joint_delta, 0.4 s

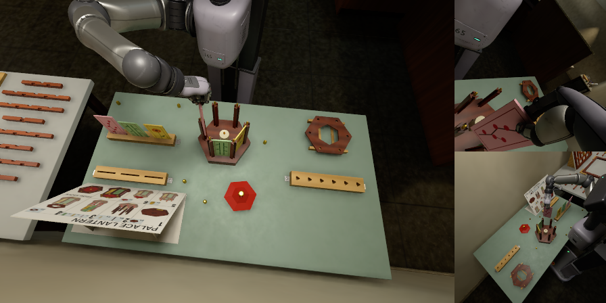R joints 114 27 90 92 -33 -82 -64, 368 62 373, -2 3 -100, -66 75 4, 0, tips 13 30 104, 20 44 105, 6 42 105, -8 36 47. Torso joints 766. Base. Camera 662 250 865, -34 -12 -93, -36 93 1

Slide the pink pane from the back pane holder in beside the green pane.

R500501499502499501500500t499509497i499497498m499495497r500500500 B500500500
